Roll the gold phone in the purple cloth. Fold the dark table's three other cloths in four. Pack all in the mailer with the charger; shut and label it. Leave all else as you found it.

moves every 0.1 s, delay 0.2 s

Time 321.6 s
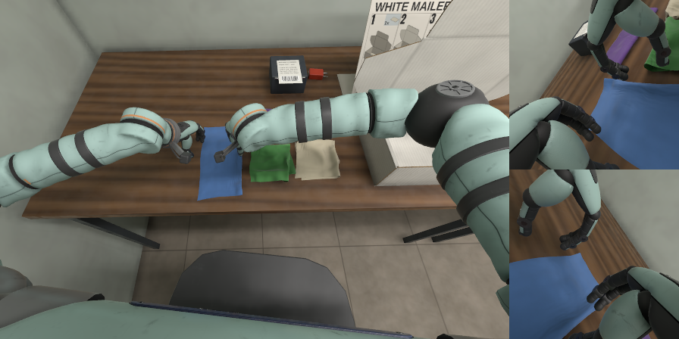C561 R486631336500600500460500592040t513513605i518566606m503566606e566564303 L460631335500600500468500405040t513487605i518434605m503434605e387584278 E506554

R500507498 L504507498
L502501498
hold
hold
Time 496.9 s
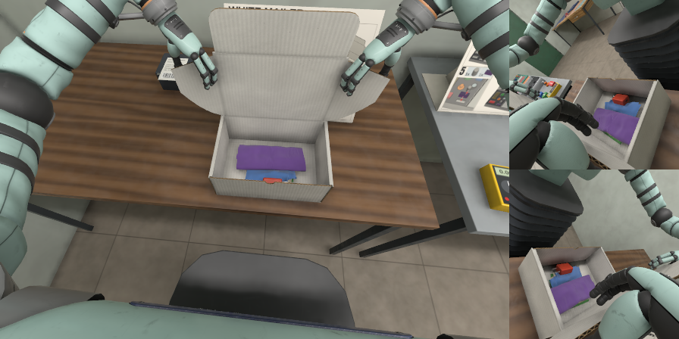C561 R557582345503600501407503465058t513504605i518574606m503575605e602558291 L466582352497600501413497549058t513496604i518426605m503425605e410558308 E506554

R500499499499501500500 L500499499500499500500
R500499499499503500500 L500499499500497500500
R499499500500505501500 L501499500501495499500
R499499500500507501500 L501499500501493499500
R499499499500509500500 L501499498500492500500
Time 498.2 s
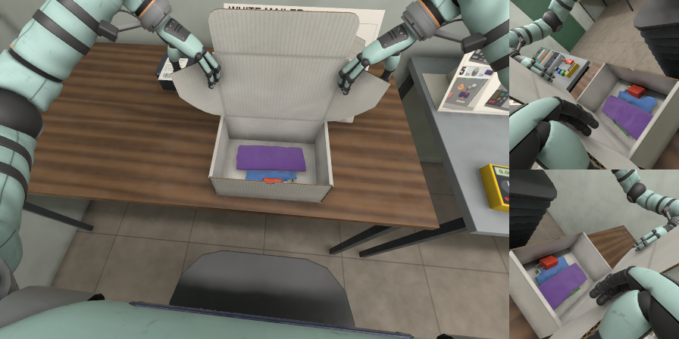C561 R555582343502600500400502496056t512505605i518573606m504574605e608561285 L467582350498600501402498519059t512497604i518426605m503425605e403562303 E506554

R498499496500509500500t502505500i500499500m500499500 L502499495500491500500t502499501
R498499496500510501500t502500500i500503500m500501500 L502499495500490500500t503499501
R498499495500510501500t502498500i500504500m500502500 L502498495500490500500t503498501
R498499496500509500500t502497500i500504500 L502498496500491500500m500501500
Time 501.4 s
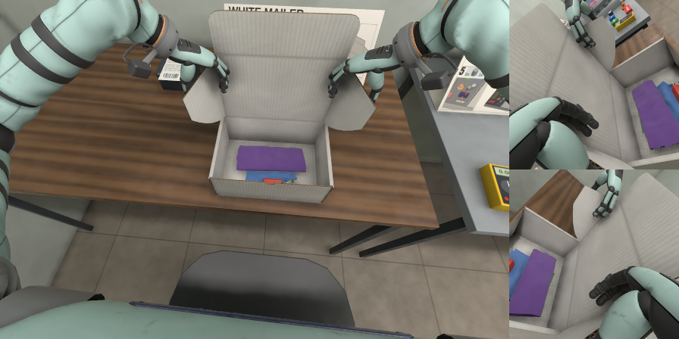C561 R547583336502600498415502553058t511503604i518574606m504574605e615563278 L474583342498600499408498460058t511497604i518426605m503426605e395563298 E506554

R491498496501500500500t502502501 L508499495
R491499496501499500500t503503500 L508498495500501500500t502498501
R491499497 L509498495500501500500t502497501
R491499498500499500500t502503500 L509499496500501500500
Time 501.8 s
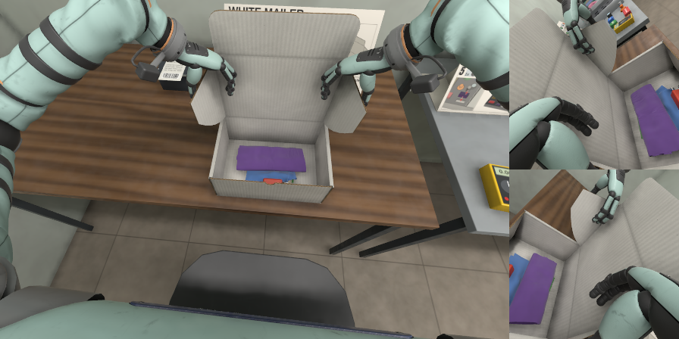C561 R542583335502600499415502552059t512503605i518574606m503574605e614564279 L479583340498600499408498462060t512498604i518426605m503425605e397563299 E506554

R491499498500498500500 L509499496500502500500
R491498498500498500500t501503500 L509498496500502500500t502497500
R491498498500498500500 L508499497500502500500t502497500
R491499498500497500500t501504500 L508499497500503500500
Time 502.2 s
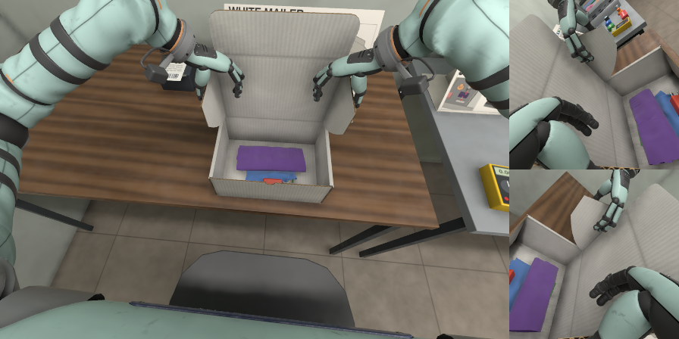C561 R539583335502600499414502550059t513503604i518574606m503574605e612564281 L482583339498600499407498464059t513497605i518426605m503425605e400563301 E506554

R490499498500497500500 L509498496500503500500t501497500
R490498499500497500500 L509499497500502500500
R491498499 L509499498500502500500
R491498499500498500500 L509498498500502500500e510505505
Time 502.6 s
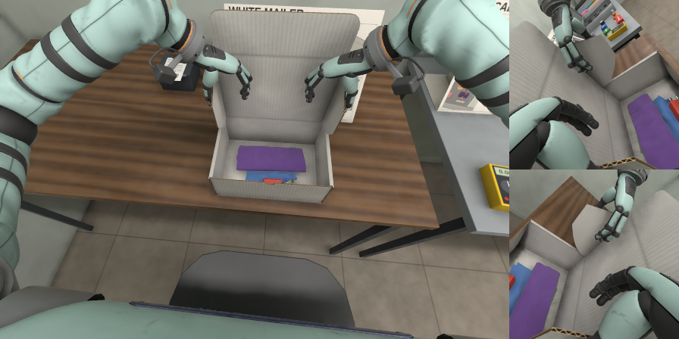C561 R535583334502600499411502546058t513504604i518574606m503574605e609564284 L486583338498600499405498468057t513496605i518426605m503425605e402563303 E506554

R491499499500498500500 L509498499500502500500
R491499500 L509499499
R491498501500499501500 L509499499501501500500t500498500
R491498502500498501500 L508498500501502500500
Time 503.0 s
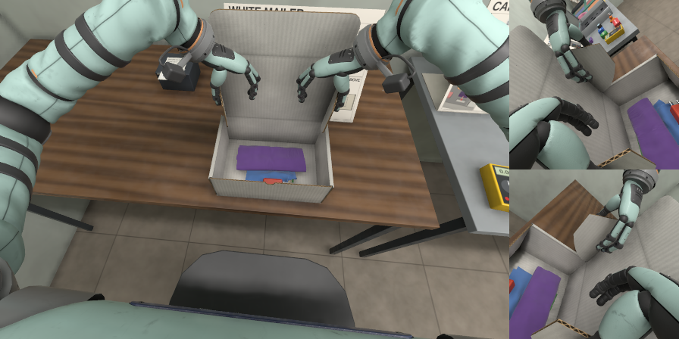C561 R531583334502600499410502544058t513504604i518574606m503574605e607564286 L490583338498600499404497471057t513496605i518426605m503425605e406564305 E506554

R492498502t500503501 L508498500
R495499501 L506499500
R497499500 L503499500
hold
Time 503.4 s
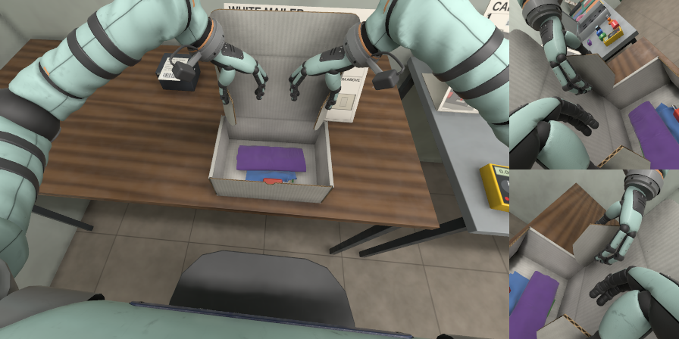C561 R528583335501600499409502542058t513504605i518574606m503574605e604564288 L493583338498600500404498472058t513496604i518426605m503425605e409564306 E506554

L501498499500501500500
hold
Rt500502500 L500499499
hold
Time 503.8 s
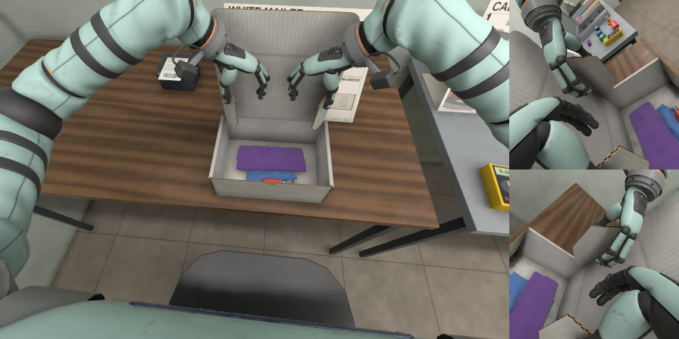C561 R528583336501600499409502542057t513505605i518574606m503574605e604564288 L493582338498600499404497473058t513496604i518426605m503425605e410564307 E506554

Lt500498500
Rt500501499
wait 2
Rt501501500
R500498499500499500500
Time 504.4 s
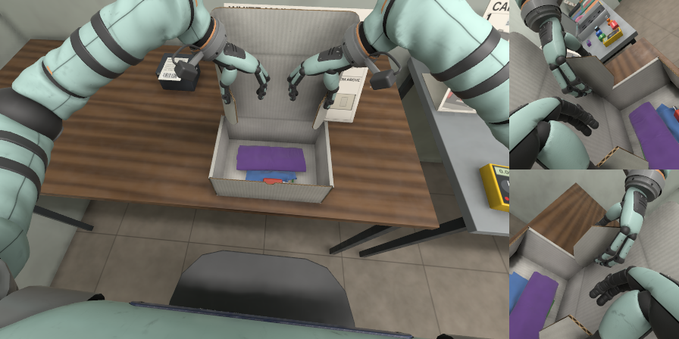C561 R528583336501600499409502542057t512504604i518574606m503574605e604564288 L493583338497600499404497473057t513496604i518426605m503425605e409564307 E506554

R501498498501498499500 L498498498500501500500t500499500
R503498496501497499500 L496498497500502500500
R507498494500494500500 L492499495500505499500
R510498493500492500500 L488499494500508499500
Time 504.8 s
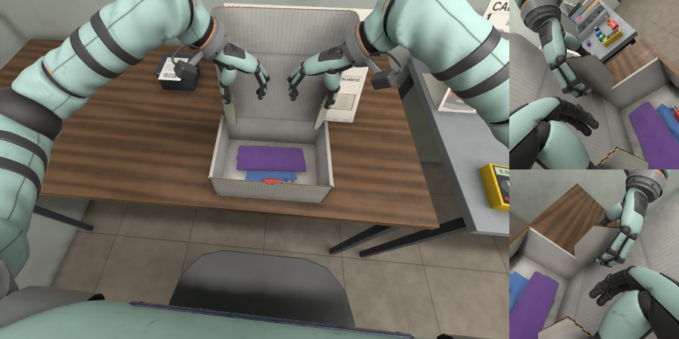C561 R528582335502600500409502540058t513504604i518574606m503574605e604564288 L493582338497600499403497474058t513496604i518426605m503425605e409564306 E506554

R511498493500490500500 L487498495500510500500
R512499494500489500500 L488498496500511500500
R509499496500492500500 L490499498500508500500
R505499497500495499500 L494499498500505500500t500499501
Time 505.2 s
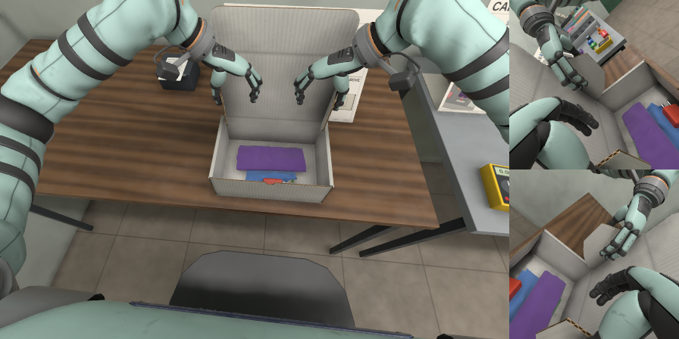C561 R533582333502600500404502528058t513504604i518574606m503574605e607564285 L488582336498600500401498486058t513496604i518426605m503425605e405565304 E506554

R503499498500497499500 L497499498500503500500
Rt499501501
hold
hold
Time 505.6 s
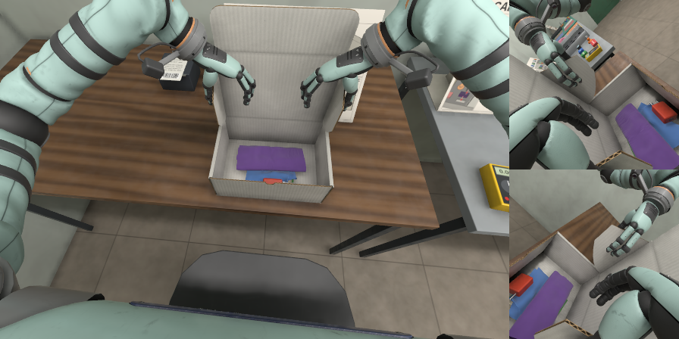C561 R535582332503600500402502521058t513504604i518574606m503574605e608564285 L485582336499600500400499494058t513496605i518426605m503425605e404565304 E506554

Lt500499500
Rt500502500
Lt500499499
Rt500502499
Rt500501499
L500498499
Ri500499500m500497500 Li500502500m500503500
R501498499t500499500i500496500m500495500 L499498499i500504500m500505500
R502498499500499500500 L498498500500501500500i500504500
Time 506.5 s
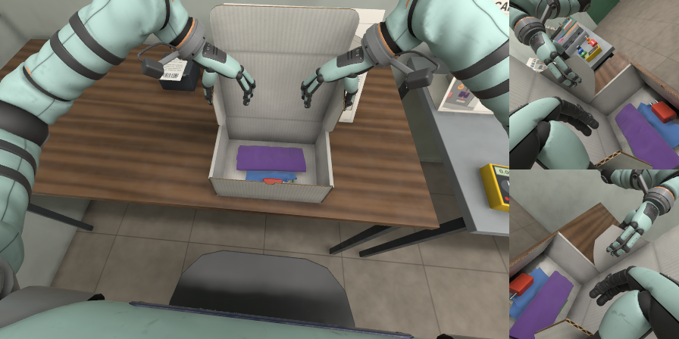C561 R535582332503600500402502521057t513505604i518574606m503574605e608564285 L486582336498600500400498494058t513496604i518426605m503425605e404565304 E506554

R502498499i500496500m500495500 L497498500i500504500m500505500
R503498499500499501500i500496500m500495500 L497498499500501500500i500505500m500505500
R503498499i500496500m500495500 L497498499m500505500
R503498499i500496500m500495500 L497498500500501500500i500505500m500505500
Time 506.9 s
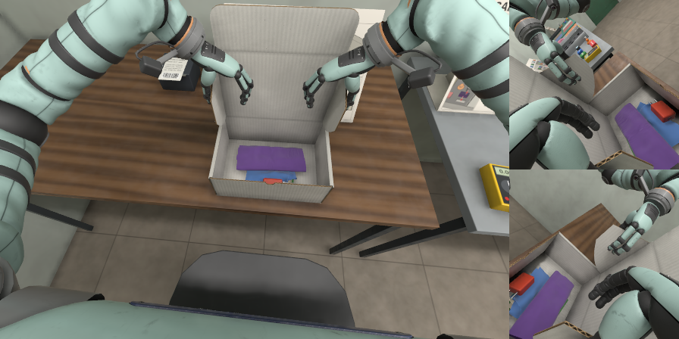C561 R536582332502600500402502520053t513503604i518570606m503568606e608564284 L484582336498600500400498495052t513496604i518431605m503432605e404565303 E506554

R503497499500499500500i500495500m500495500 L497498500i500505500m500505500
R502497499i500495500m500495500 L497498499501501500500i500505500m500505500
R502498499i500494500m500494500 L497497499i500505500m500505500
R503498499501499500500i500494500m500494500 L497497500500501499500i500506500m500505500
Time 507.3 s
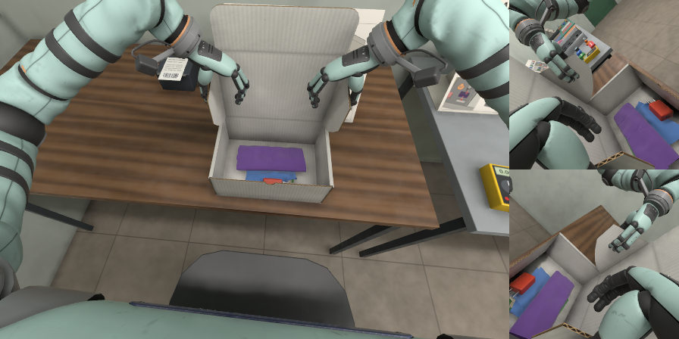C561 R537582332501600500402501519048t513503604i518565606m503563605e609564284 L483582337498600500400498496046t513496604i518436606m503437605e403564303 E506554

R503498499i500494500m500494500 L498498500i500506500m500505500
R502498499500499501500i500494500m500494500 L498499499500501500500i500506500m500505500
R502498499i500494500m500494500 L497498499i500506500m500505500
R503498499500499500500i500494500m500494500 L497498500500501500500i500506500m500505500
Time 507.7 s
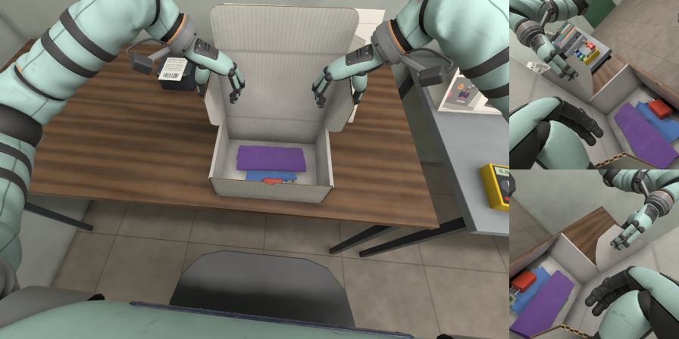C561 R538582333501600501402501518041t513503604i518558606m503556606e610564283 L482582337499600500400499497040t513496604i518443606m503443605e402565302 E506554

R503498499i500494500m500494500 L497498500i500506500m500505500
R503498499500499500500i500493499m500494499 L497498499500501500500i500506500m500505500
R503498499i500493499m500494499 L497498499i500506500m500505500
R502498499500499500500i500494500m500494500 L497498500501501500500i500507500m500505500
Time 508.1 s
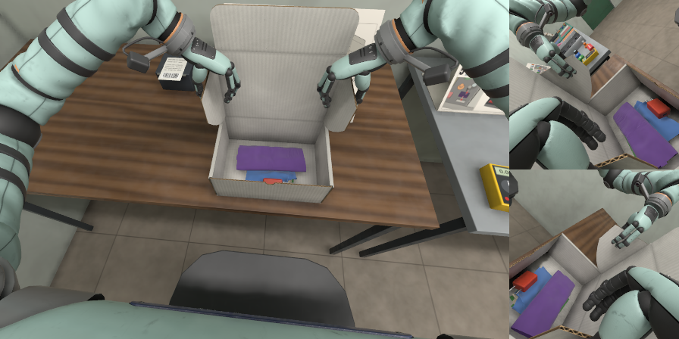C561 R540581333501600500401501516034t513503604i518551606m503549606e610564283 L481581337499600500400499499034t513496604i518450606m503449605e402564302 E506554

R502498499i500496500 L497498500i500506499m500506499
R503498499i500495500 L497498499500501499500m500506499
Rt500509500i500497499m500499499 Lt500493500i500504498m500501499
Rt500514500i499495498m501498499 Lt500488500i500505498m500501499
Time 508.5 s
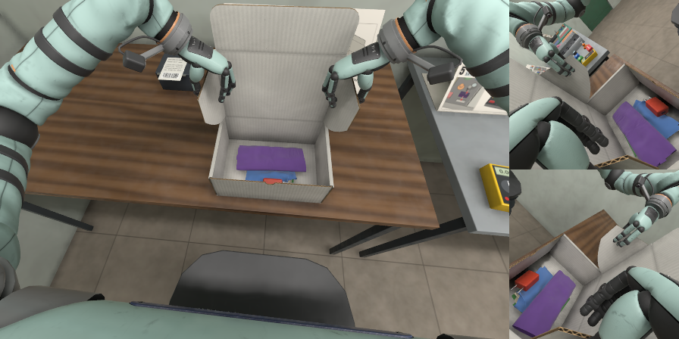C561 R541581333501600500401500515028t513503604i518544605m503543606e611564283 L480581337500600501400500500027t513495604i518457606m503455605e401564302 E506554

Rt501517499i499494497m501497498 Lt501484499i499507498m500502499
Ri500497498
Rt501513498i500496498m500493499 Lt500489499i499506498m500505500
Ri500497499 Lt500491499i500505498m500505500
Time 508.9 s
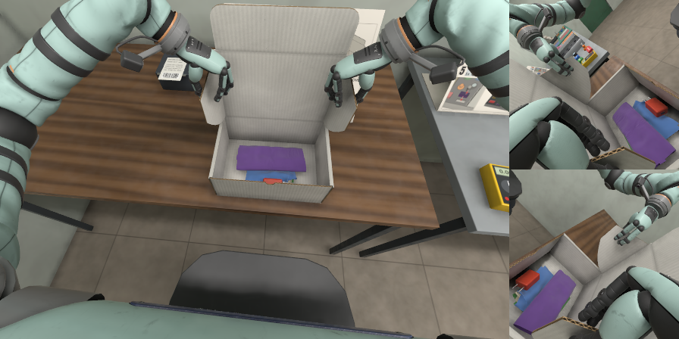C561 R541581333501600500401501515010t513516604i517535603m504540604e611564282 L479581337500600501400500501012t513485604i517463604m503458604e401564302 E506554

Rt500508499i500498499 Lt500492499m500505499
Rt500508498 L500498499t500492499m501505499
Rt500509499 Lt500492499
hold
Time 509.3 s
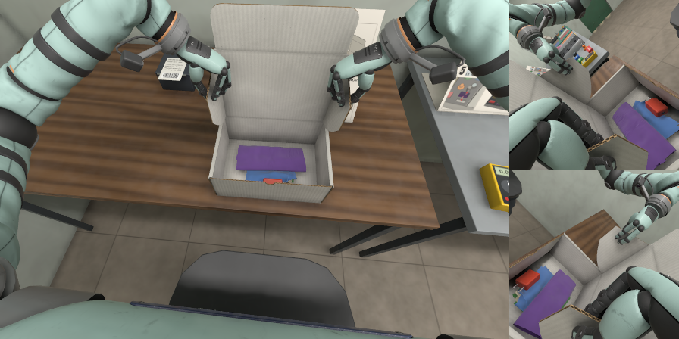C561 R541581333501600500401501515000t513521604i517533602m504535604e611564282 L479581337500600501400500501001t513478604i517467602m503463604e401564302 E506554

Lt501492498i499503498
R498499499500499501500i499497498m500498498 L502499499
R497499499t501508498i499496498 L503499498t501492498
R496499498501500500500e496505502 L504499498
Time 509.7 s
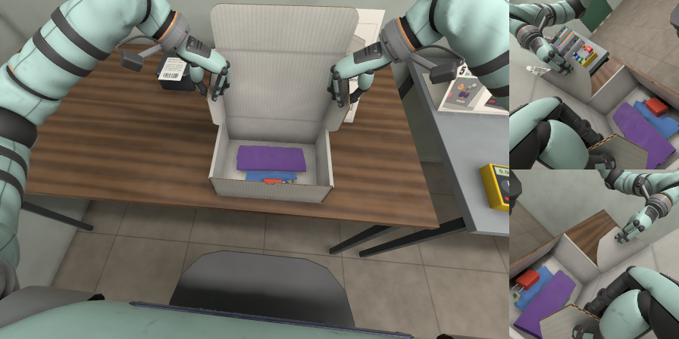C561 R541581333500600500401500515000t513522604i518534602m504536605e610564283 L479581338500600501400500501000t513477604i518466602m504464604e401564302 E506554

R496499498 L504499498
R496499499 L504499498
R496499498 L504499498
R497499498 L504499498
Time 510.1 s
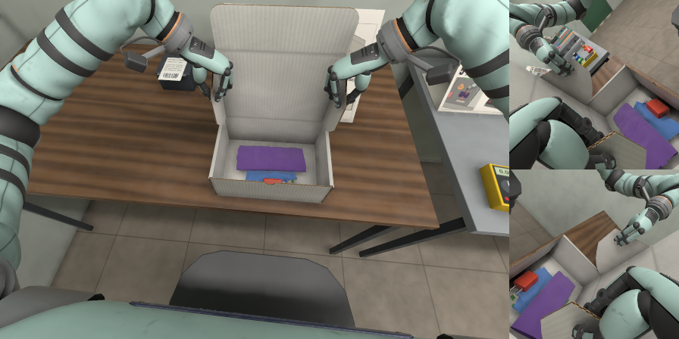C561 R539581333500600501401500514000t514522604i519534602m503535603e609565283 L481581337500600501400500501000t514477604i518466602m504465604e402565302 E506554

R497498498500500501500 L503499497
Ri497495497m501500500
R499498499
hold
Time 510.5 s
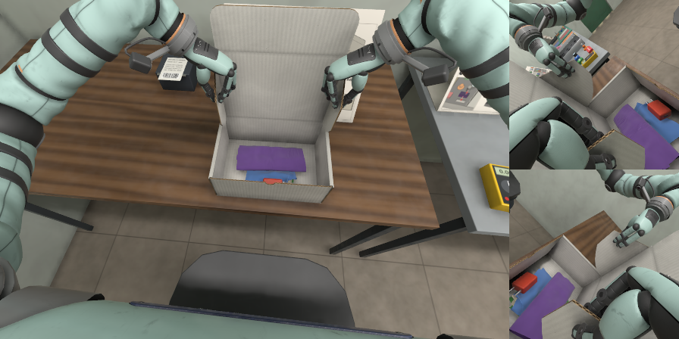C561 R538581332499600501401499514000t514522604i519534602m503535603e609565283 L483582337500600501400500501000t514477604i518466602m504465604e403565303 E506554

hold
R499499497501500500500 L500499498501501500500
R499500495502500500500 L500500496502501500500
R499501493503500499500 L500501493503500500500
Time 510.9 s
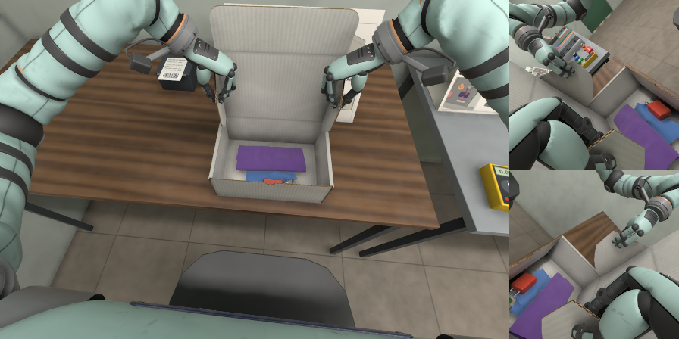C561 R538581332499600501401499514000t514522604i518534602m504535603e609566283 L483582337500600501400500501000t514477604i518466602m504465604e403565302 E506554

R499502491504500499500 L500502491505500500500i498505498
R499503490505500500500 L499503490505500500500
R499504490506500500500 L499504489505500499500
R499504490506499500500 L499504490505500499500
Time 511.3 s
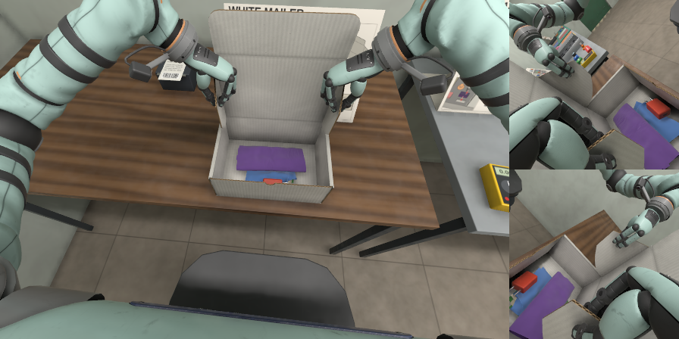C561 R538583330500600506401499515000t514522604i518534602m504535603e611568281 L482583334500600507400500501000t514477604i518465603m504465603e400567300 E506554

R499504490505499499500 L499505491505500500500e497511494
R499505490505500499500 L500505491505500500500
R499505491505500500500 L499505491506500499500
R499505491505500500500 L499506491506500499500
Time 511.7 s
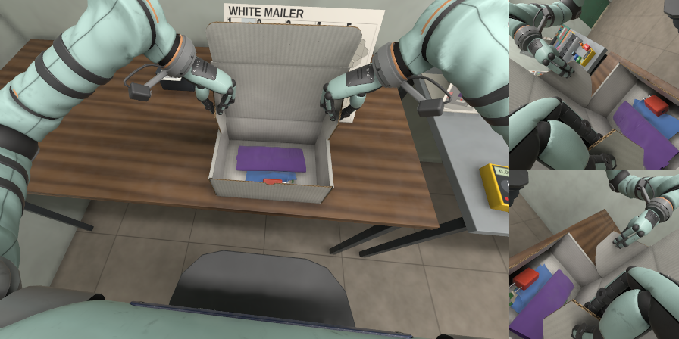C561 R538585326501599515401499514000t514522604i518534602m504535603e613571277 L482585331501599514400501501000t514477604i518466602m504465603e398570298 E506554

R499506491505500499500t502509498i498495497 L499506491505500500500
R499506491505500499500 L500506491505500500500
R499506491505500500500 L500506492505500499500
R499506492505500500500 L499506492505500499500
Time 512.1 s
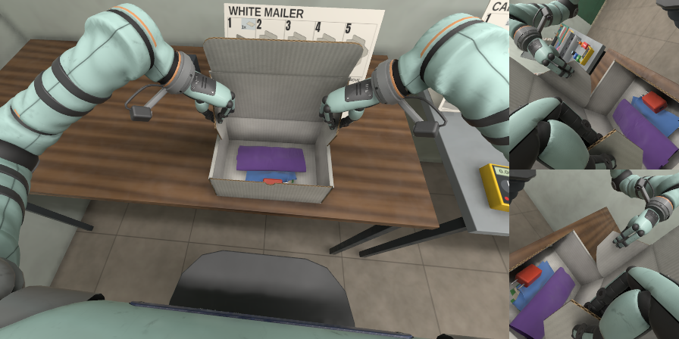C561 R537589323502597524401498514000t514522604i517534602m504535603e615574273 L482589327501597524400501501000t514477604i518466602m504465603e396574294 E506554

R499506492505500500500 L499506492505500500500
R499506492505500500500 L500507492505500500500
R499506493505500499500 L500506493505500499500
R500504495504500499500 L500504494
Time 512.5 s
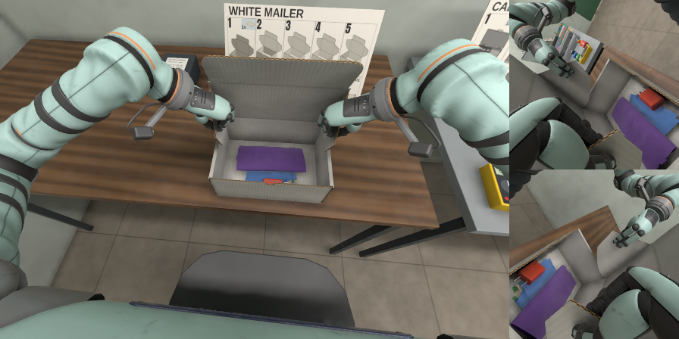C561 R537591320502595531401497514000t514523604i517534602m504535603e616578269 L482591325502595531400502501000t514477604i518466602m504465603e394578291 E506554

R500502496502500500500 L500502496502500500500
hold
hold
L500499499
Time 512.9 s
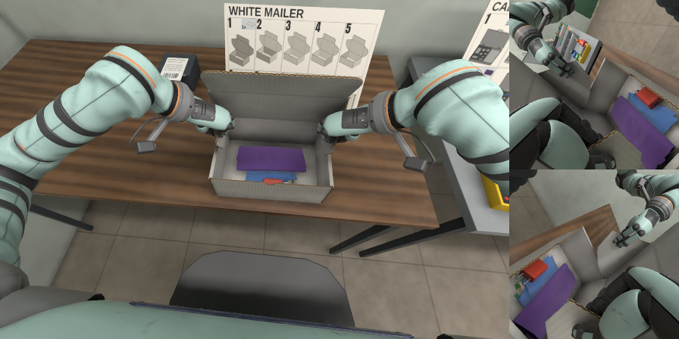C561 R537593319502594535401497514000t514523604i517534602m504535603e616580267 L482593323502594535400502501000t514477604i518466602m504465603e394580289 E506554

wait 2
R499500498501500500500 L500500498501500500500
R499502497502500500500e497508496 L500502497502500500500
R499504495503499500500e498511493 L500504495503501499500
R500505494504500500500 L499506494504501499500
R499506494505500500500 L499507494504500500500
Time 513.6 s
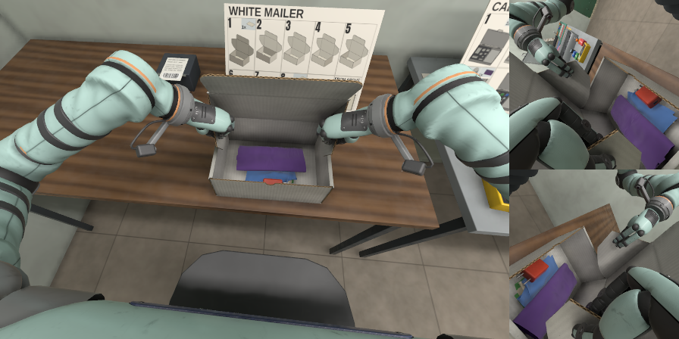C561 R537594318502593537401497514000t514523604i517534602m504535603e616583265 L481595323503593537400502501000t514478604i518466602m504465603e393582287 E506554

R499507494505500500500t500508498i500495498 L500507494504500500500t502492498i498505497
R499507494505500500500 L500507494505500499500
R499507494505500499500 L500507495505500499500
R500508495505500499500 L500508494505500500500
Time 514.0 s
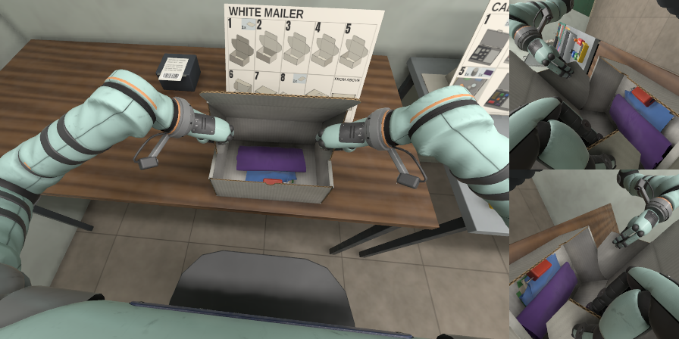C561 R537598316502589545401496513000t514523604i516535603m504535603e616588261 L481598320504590544400503502000t514478604i518466602m504465603e393586283 E506554

R500508495505500500500 L500508494505500500500e502515487
R500507495505500500500 L500507495505500499500e502515486
R500507495505500500500 L500507495505500499500
R499508496505500500500 L499508495505500500500
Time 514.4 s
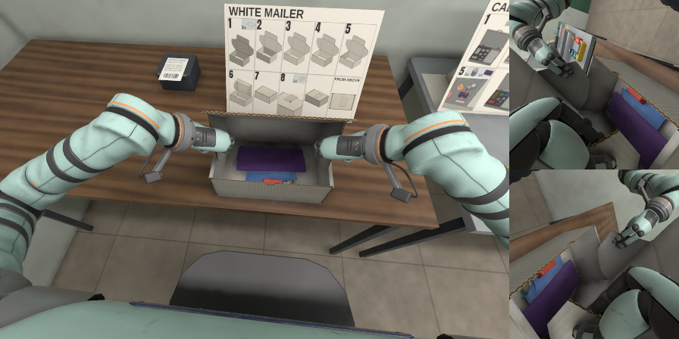C561 R537602314503586551401496513000t514523604i516534602m504535603e615592255 L481602319504587550400504502000t514478604i519466602m504466603e393592278 E506554

R499508496505500499500 L499508495505500500500
R499508496505500499500 L500508496505500499500
R500508496505500500500 L500508496505500499500
R500508496505500500500e494513484 L500508496505500500500
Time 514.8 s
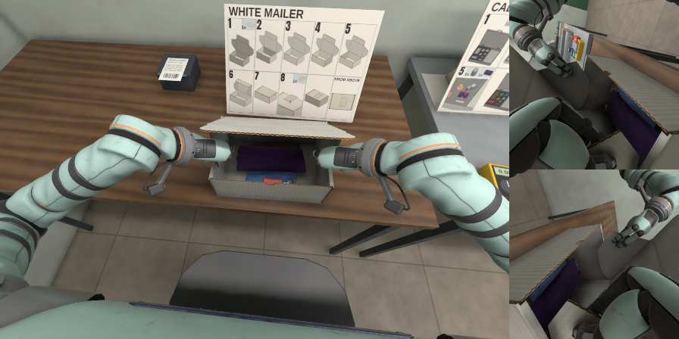C561 R537605313504582557401496513000t513523604i516534602m504535603e614597249 L481606318505582556400504502000t514478604i519466602m504466603e393597271 E506554

R500507497505500499500 L500507497505500500500
R499505497 L500504497
R499503498502500500500 L500503498502500500500
R500501499
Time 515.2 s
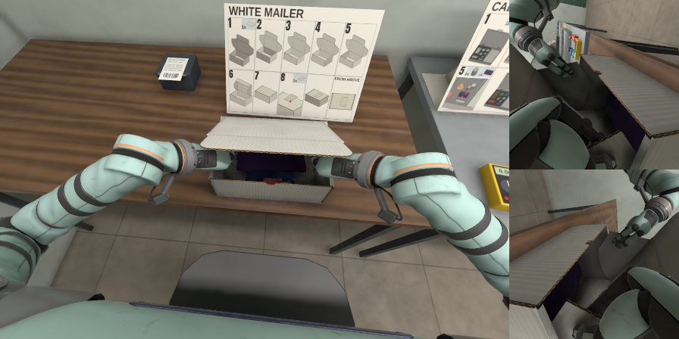C561 R537609312504578563401495512000t513523604i516534602m504535603e612601243 L481609317505578562400504503000t514478604i519466602m504466603e393600266 E506554

hold
hold
hold
hold
